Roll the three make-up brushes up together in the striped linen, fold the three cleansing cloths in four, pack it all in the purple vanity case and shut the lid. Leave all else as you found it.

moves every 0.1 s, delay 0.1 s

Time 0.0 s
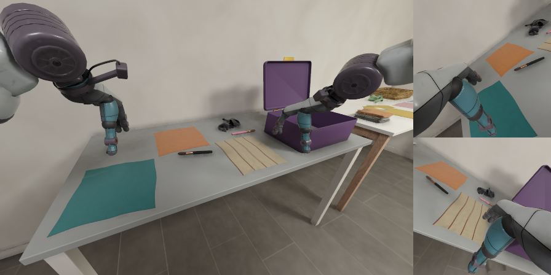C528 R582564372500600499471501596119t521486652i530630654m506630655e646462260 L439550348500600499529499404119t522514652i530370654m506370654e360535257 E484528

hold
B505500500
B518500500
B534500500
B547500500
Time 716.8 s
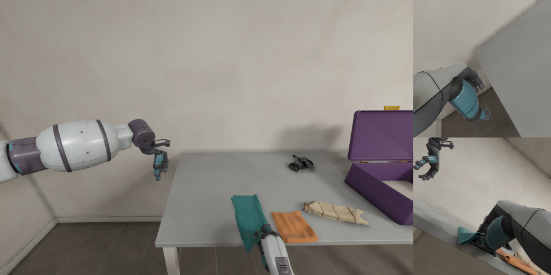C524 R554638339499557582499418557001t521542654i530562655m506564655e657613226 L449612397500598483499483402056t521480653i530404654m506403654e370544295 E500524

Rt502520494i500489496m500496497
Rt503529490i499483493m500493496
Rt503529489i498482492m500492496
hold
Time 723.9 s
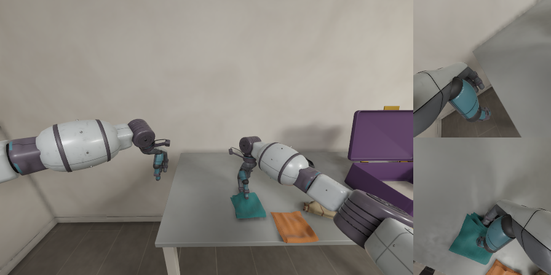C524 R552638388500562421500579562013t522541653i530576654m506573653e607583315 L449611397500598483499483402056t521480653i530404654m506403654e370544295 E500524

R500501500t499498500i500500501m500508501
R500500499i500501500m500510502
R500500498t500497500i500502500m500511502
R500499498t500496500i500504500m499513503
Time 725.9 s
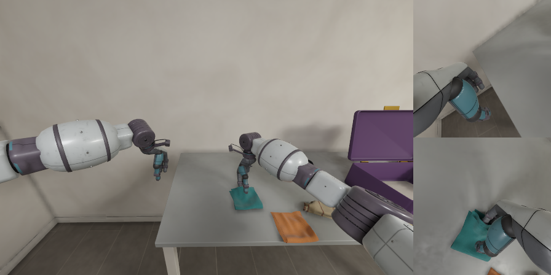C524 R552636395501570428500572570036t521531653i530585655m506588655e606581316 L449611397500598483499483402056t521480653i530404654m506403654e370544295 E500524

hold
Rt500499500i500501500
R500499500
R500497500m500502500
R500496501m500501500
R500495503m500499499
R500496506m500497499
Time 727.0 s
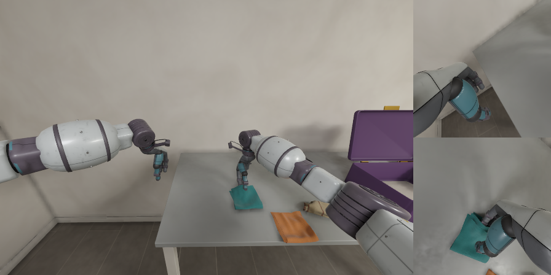C524 R552634399500569428500572569036t521530653i530586655m505587655e602579318 L449611397500598483499483402056t521480653i530404654m506403654e370544295 E500524

R500498512
R500499507
hold
hold
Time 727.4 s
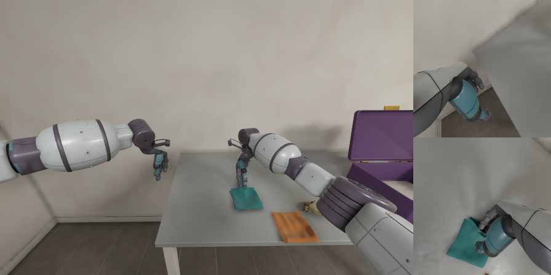C524 R551633404500569428500572569036t521530653i530586655m505587655e597576320 L449611397500598483499483402056t521480653i530404654m506403654e370544295 E500524

hold
hold
R501495503504500500500t500497500i500503500m500502500
R501489505508500500500t500495500i500505500m500504500
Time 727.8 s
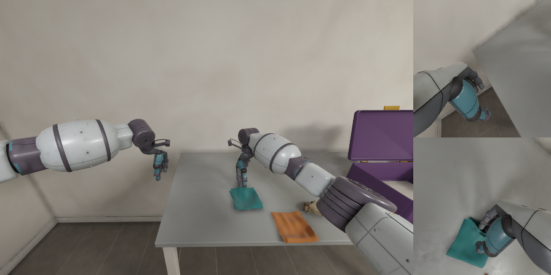C524 R552633404500569428500572569036t521530653i530586655m505587655e597576320 L449611397500598483499483402056t521480653i530404654m506403654e369544295 E500524

R501484504512499500500e525496491
R501484501515499501500
R502486498517499501500
R502489494517499501500
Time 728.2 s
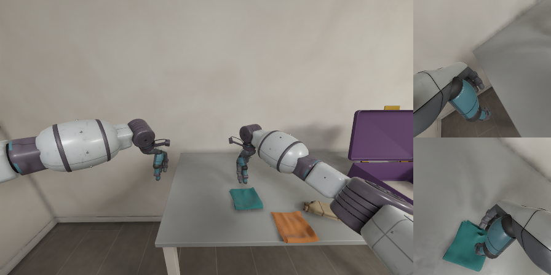C524 R552628406501580440499560580045t521525653i530591655m505591655e606575317 L449611397500598483499483402056t521480653i530404654m506403654e370544295 E500524

R503492491517498501500
R505494489517498501500
R506496486516499501500
R506496485516499501500
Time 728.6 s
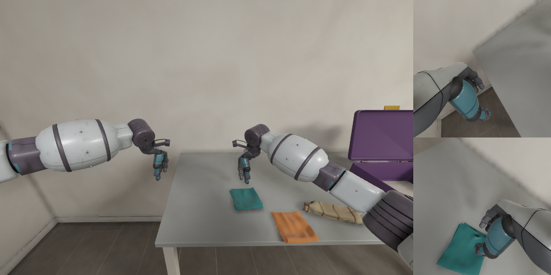C524 R553625404502593463496537593045t521525653i530591655m505591655e622579308 L449611397500598483499483402056t521480653i530404654m506403654e369544295 E500524

R506499485516499501500
R505505486515499501500e528506473
R505513487513499501500
R504518488510499500500
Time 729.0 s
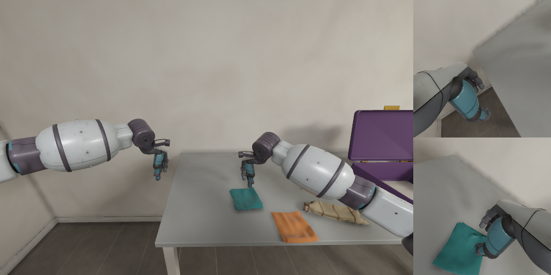C524 R556625399501599486494514599045t521525653i530591655m505591655e635582296 L449611397500598483499483402056t521480653i530404654m506403654e369544295 E500524

R504519490508500500500
R503515493506500501500
R501509496503500501500
hold
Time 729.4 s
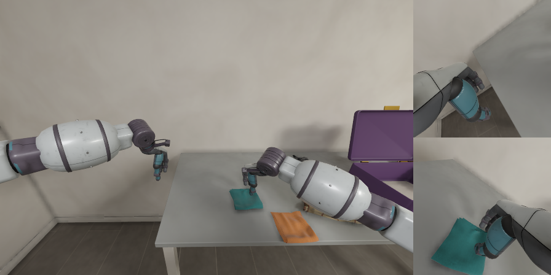C524 R557632395500600499493501600045t521525653i530591655m505591655e641586288 L449612397500598483499483402056t521480653i530404654m506403654e369544295 E500524

hold
hold
R500501501
R501503501
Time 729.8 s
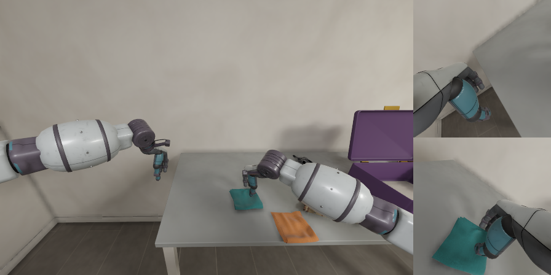C524 R557633395500600500494500600045t521525653i530591655m505591655e642587287 L449612397500598483499483402056t521480653i530404654m506403654e370544295 E500524

R501505500
R500506500
R500507500
R500507500
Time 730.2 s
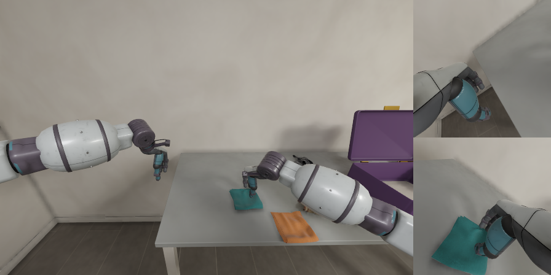C524 R557635395500600500494500600045t521525653i530591655m505591655e642588287 L449612397500598483499483402056t521480653i530404654m506403654e369544295 E500524

R500506500
R500506500
R500506499
R500506499
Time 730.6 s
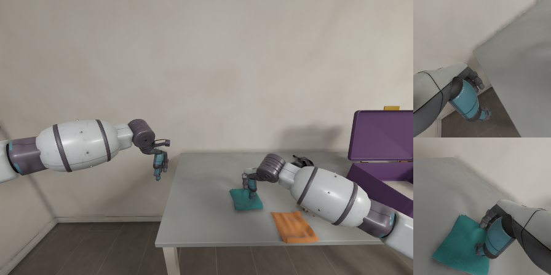C524 R557638395500600499494501600045t521525653i530591655m505591655e641589287 L449612397500598483499483402056t521480653i530404654m506403654e370544295 E500524

R500505500
R500505501
R500506500
R500506500
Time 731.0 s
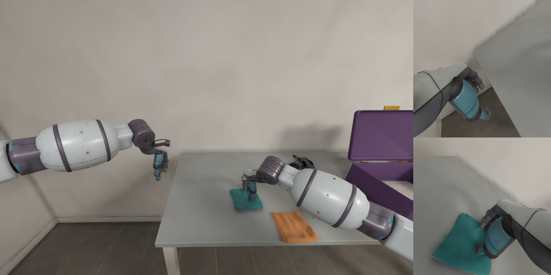C524 R557640395500600500494500600045t521525653i530591655m505591655e641590286 L449612397500598483499483402056t521480653i530404654m506403654e370544295 E500524

R500506500
R500506500
R500506500
R500500500m501501500
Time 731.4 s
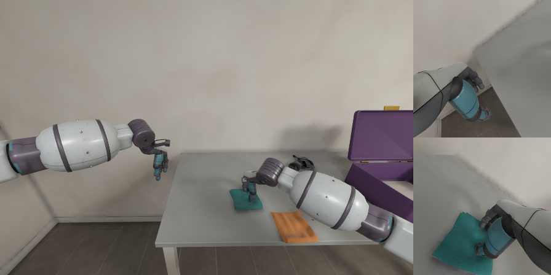C524 R557642395500600500494500600045t521525653i530591655m505590654e641591286 L449611397500598483499483402056t521480653i530404654m506403654e370544295 E500524

hold
hold
hold
Rm500501501
hold
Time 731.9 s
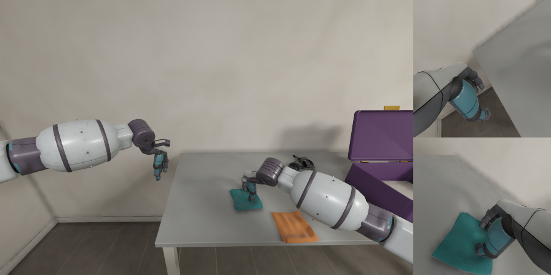C524 R557641395500600500494500600045t521525653i530591655m506591654e641591286 L449612397500598483499483402056t521480653i530404654m506403654e369544295 E500524

hold
R500503500
R500504500
R500504500500500500500
R500505500m499502501
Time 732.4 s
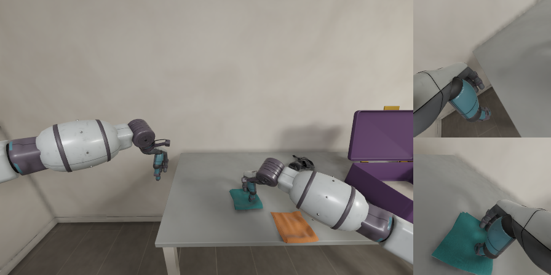C524 R557642395500600500494500600045t521525653i530591655m506591654e641591286 L449611397500598483499483402056t521480653i530404654m506403654e370544295 E500524

Rt501500501
R500505500
Ri500501500m500502501
R500506500
hold
Ri499501500
Rt502499500
Rm500503501
R500506499t502498500i500502501m500504501
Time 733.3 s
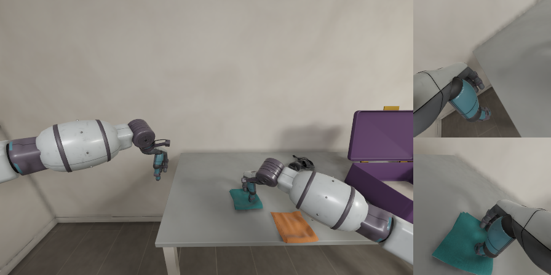C524 R557642395500600500494500600046t521525653i529591654m505591654e641591286 L449611397500598483499483402056t521480653i530404654m506403654e370544296 E500524

R500505495t502497500i500503501m501505501
R500504491t502496500m501505501
R500504488499501500500i501502500
R500503487t501496500
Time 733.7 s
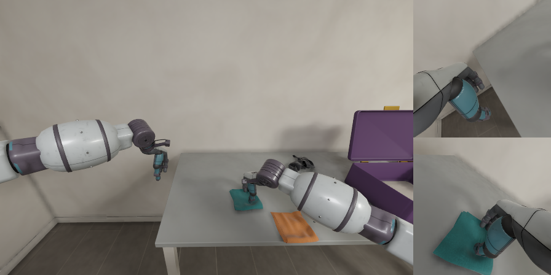C524 R557642393500600500494500600050t522524653i529594655m506595655e642591285 L449612397500598483499483402056t521480653i530404654m506403654e370544295 E500524

R500503485t501496500i501500499
R500503484t500497500i500499499
R500503482m499499500
R500503482499501500500t499503500i500497500
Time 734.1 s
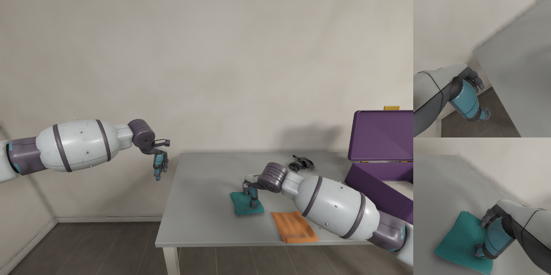C524 R557641387500600500494500600053t523522653i530594654m506596655e644591282 L449611397500598483499483402056t521480653i530404654m506403654e370544295 E500524

R500503481t499508499i500494499m500497499
R499503480t500513498i500492499m500495499
R499503480499501501500t500511498i500493499m500495499
R500502480t500504500i500497500
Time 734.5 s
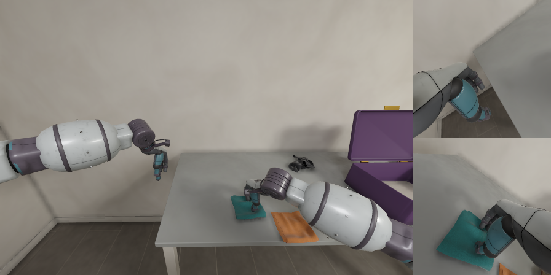C524 R557642379500600500495500600038t522532652i530587654m506593654e647592278 L449611397500598483499483402056t521480653i530404654m506403654e370544295 E500524

R500502479499501500500t499499501m500497500
R499503479t499497502i500501501
R499503480t499497501
R500503480499501500500m500498501
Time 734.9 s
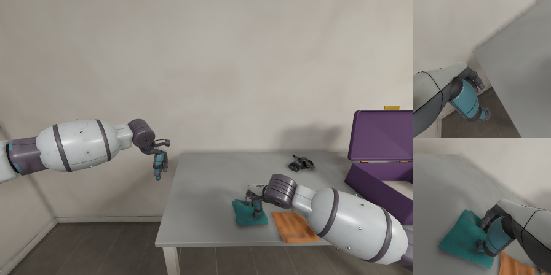C524 R557642370500600500497500600034t522534652i530587654m506591654e650592274 L449611397500598483499483402056t521480653i530404654m506403654e370544295 E500524

R500503481i500499500
R500503481t500497501
R500503482
R500503483
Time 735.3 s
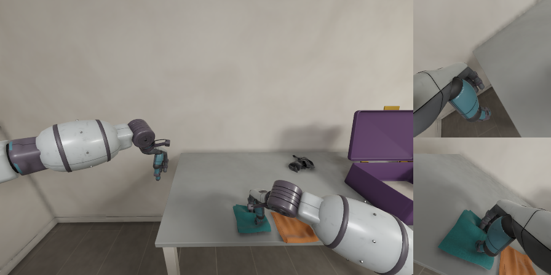C524 R557642363500600500498500600035t521533653i530586654m506589654e653592270 L449612397500598483499483402056t521480653i530404654m506403654e370544295 E500524

R499503485499501500500m500499500
R500503486
R500503487
R500503490
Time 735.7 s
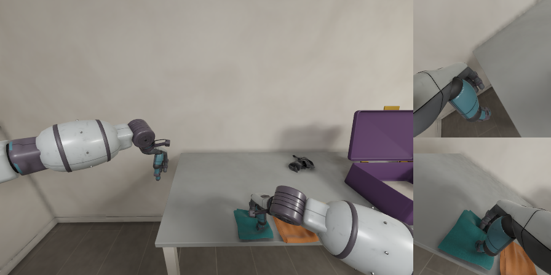C524 R557642357500600500498500600035t521532653i530586654m506589654e655591267 L449612397500598483499483402056t521480653i530404654m506403654e370544295 E500524

R500503494m500499500
hold
hold
hold
R500503499t500496500i500501500
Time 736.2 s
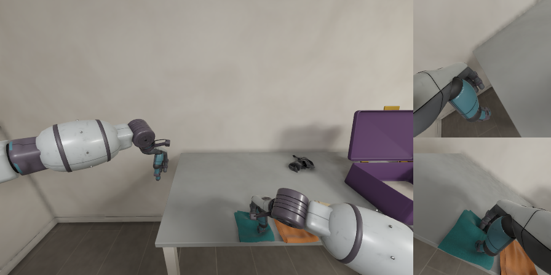C524 R557642355500600500498500600035t521532653i530586654m506589654e656591266 L449612397500598483499483402056t521480653i530404654m506403654e370544295 E500524

Rt500493500i500505500m500503500
R500503498t500490500i500508500m500505500
Rt500490500i500508500m500506500
Rt500491501m500506501
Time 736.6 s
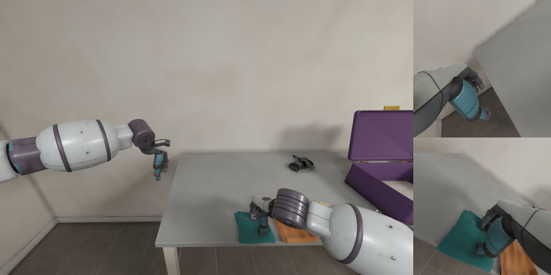C524 R557642354500600500498500600045t521526653i530591654m506592654e656591266 L449611397500598483499483402056t521480653i530404654m506403654e370544295 E500524

Rt500493501i500504501
Rt500494501m500504501
Rt500496500m500503501
Rt500493500i499505500m500506501
R500503499t500496500i499503500m500504501
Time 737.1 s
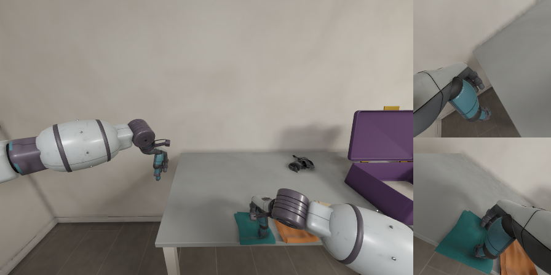C524 R557642354500600500498500600054t521521653i530595655m506595654e656591266 L449611397500598483499483402056t521480653i530404654m506403654e370544295 E500524

R500503498t500493500i500506499m500507501
R500503497t500496500m500505501
R500502497t501493500i500506500m501508501
R500503497t501495500
